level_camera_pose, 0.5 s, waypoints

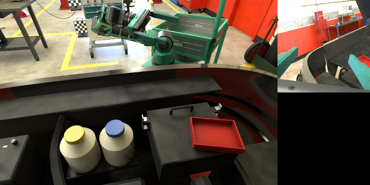R 124 252 676, 88 8 -46, -46 33 -83, 128. Camera 1469, -1 66 75, 100 2 0
R531563419588508454454533417128

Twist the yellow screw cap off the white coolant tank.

R506574401549524416414524456128
